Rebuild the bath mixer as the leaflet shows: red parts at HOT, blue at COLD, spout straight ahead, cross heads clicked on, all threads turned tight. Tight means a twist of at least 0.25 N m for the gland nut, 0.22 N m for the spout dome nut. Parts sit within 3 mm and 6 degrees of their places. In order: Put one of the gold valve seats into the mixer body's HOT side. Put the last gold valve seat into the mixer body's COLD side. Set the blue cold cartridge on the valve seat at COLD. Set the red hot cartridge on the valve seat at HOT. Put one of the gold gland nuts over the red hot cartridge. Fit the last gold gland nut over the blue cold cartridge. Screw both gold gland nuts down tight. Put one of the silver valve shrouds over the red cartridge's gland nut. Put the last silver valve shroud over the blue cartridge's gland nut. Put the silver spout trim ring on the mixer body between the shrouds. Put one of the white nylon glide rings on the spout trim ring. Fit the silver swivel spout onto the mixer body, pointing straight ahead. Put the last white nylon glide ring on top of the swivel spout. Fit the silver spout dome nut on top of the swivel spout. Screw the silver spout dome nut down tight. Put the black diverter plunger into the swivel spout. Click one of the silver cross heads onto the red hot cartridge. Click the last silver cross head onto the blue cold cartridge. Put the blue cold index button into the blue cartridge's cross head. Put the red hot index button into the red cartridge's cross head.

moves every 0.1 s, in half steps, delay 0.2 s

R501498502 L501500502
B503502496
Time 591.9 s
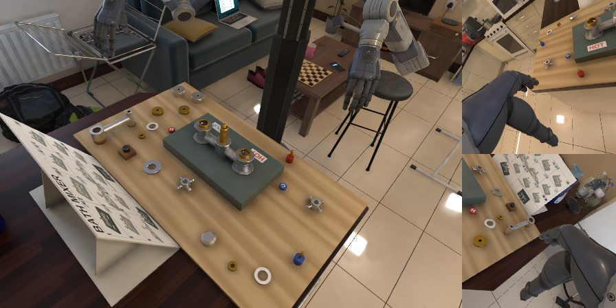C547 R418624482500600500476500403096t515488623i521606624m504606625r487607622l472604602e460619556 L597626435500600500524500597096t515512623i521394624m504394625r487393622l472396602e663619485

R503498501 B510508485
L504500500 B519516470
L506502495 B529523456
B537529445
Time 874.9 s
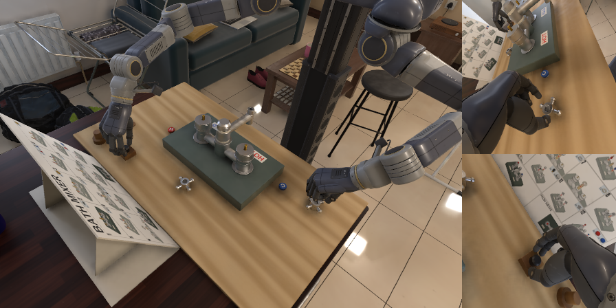C547 R433670410500600498478498402029t515525625i524570626m506569626r490540566l479539560e463613510 L575664369498600500593502464021t515479625i516428626m506457574r490460566l479461560e665605395

hold
Rt500506500i500493500m500494500
hold
Rt500506500i500493500m500494500
Rt500505500i500493500m500494500
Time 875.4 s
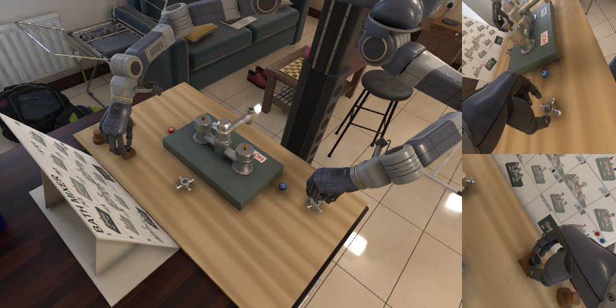C547 R433669410500600498478498402024t515528625i524566626m506566626r490540566l479539560e463612510 L575664369498600500593502464021t515479625i516428626m506457574r490460566l479461560e665605395

Rt499500500i500493500m500494500
Rt500503499i500497499m500498499
Rt500509497i499497498m500498498r500500498l500500499
Rt501514496i499497498m499497498r500500497l500500497
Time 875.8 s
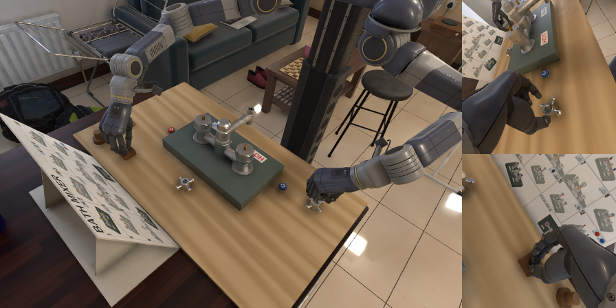C547 R433669410500600498478498402016t515529625i524560627m507561626r490540566l479539560e463612510 L575664369498600500593502464021t515479625i516428626m506457574r490460566l479461560e665605395

R501490504t501514496i499495498m499495498l501500497
R501474504i499493498r500500497
R500456503r500500497l501501498
R500440503l500500498
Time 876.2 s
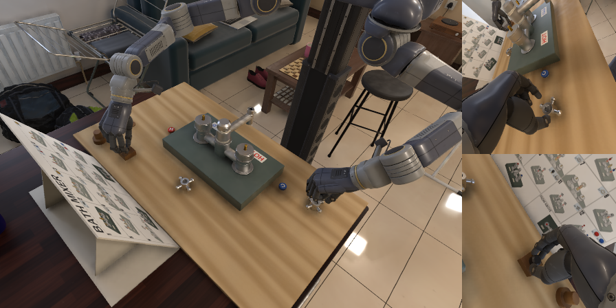C547 R433668410500600498478498402015t515532624i524561626m506562626r490540564l479539557e463612510 L575664369498600500593502464021t515479625i516428626m506457574r490460566l479461560e665605395

R503420503500494500500r500500497l500500498e490460501
R505398503500486500500r500500497l500500498e489448497
R532398509500480500500e491454508
R574418520500476500500m500494498r500501497l500501498
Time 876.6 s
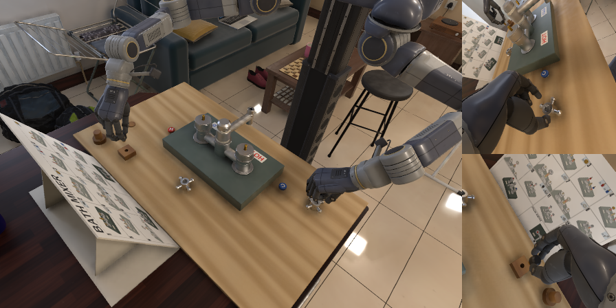C547 R433653410500600498481498402014t515532624i524561626m506562626r491540560l479540555e461606511 L575664369498600500593502464021t515479625i516428626m506457574r490460566l479461560e665605395

R605446527500474500500
R617466529500476500500e498492531
R622480531501478499500m500494497r499501499l500501498e500494530
R623484532501478499500e500494521
